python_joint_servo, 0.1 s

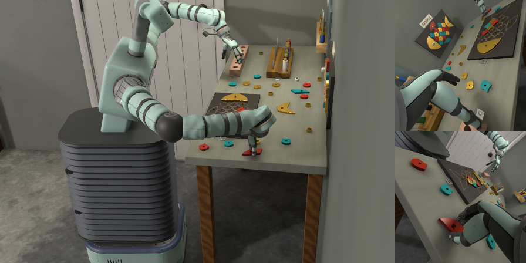R joints 78 81 -60 84 157 -92 -53, 546 -320 12, 0 0 -100, -9 100 0, 25, tips 13 21 104, 17 58 105, 3 59 105. L joints -42 109 65 115 129 -58 5, 480 319 104, 0 0 -100, -76 65 0, 81, tips 13 10 103, 18 -89 104, 3 -90 105. Torso joints 117. Base. Camera 474 -1716 897, -7 86 -50, 100 5 -6
right.servo_j([1.355, 1.420, -1.048, 1.459, 2.732, -1.609, -0.919])
right.gripper.move(0.025)
right.move_thumb(0.013, 0.021, 0.104)
right.move_index(0.017, 0.058, 0.105)
right.move_middle(0.003, 0.059, 0.105)
left.servo_j([-0.726, 1.906, 1.128, 2.008, 2.247, -1.008, 0.088])
left.gripper.move(0.081)
left.move_thumb(0.013, 0.010, 0.103)
left.move_index(0.018, -0.089, 0.104)
left.move_middle(0.003, -0.090, 0.105)
torso.move(0.117)
base.move(0.000, 0.000, 0.000)

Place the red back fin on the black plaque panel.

right.servo_j([1.359, 1.421, -1.048, 1.459, 2.734, -1.615, -0.914])
right.gripper.move(0.010)
right.move_thumb(0.014, 0.029, 0.102)
right.move_index(0.017, 0.052, 0.104)
right.move_middle(0.003, 0.055, 0.104)
left.servo_j([-0.726, 1.906, 1.128, 2.008, 2.247, -1.009, 0.089])
